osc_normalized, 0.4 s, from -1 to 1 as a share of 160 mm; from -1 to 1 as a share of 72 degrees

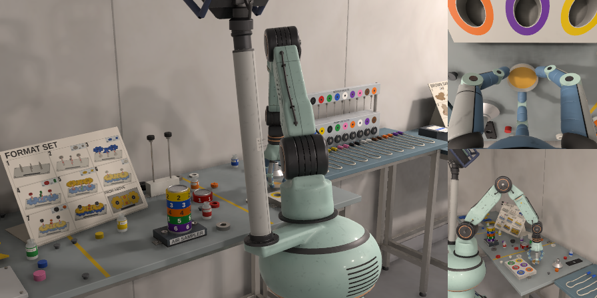R 363 -238 881, 1 0 -100, 51 86 1, 49, tips 0 -32 146, 28 16 146, -28 16 146. Base. Camera -1051 988 1539, 79 -55 -27, -58 -81 -2

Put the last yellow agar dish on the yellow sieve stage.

[-0.054, 0.221, 0.300, 0.000, 0.000, 0.000, 0.53, 0.000, 0.000, 0.000, 0.000, 0.000, 0.000, 0.000, 0.000, 0.000, 0.000, 0.000, 0.000]
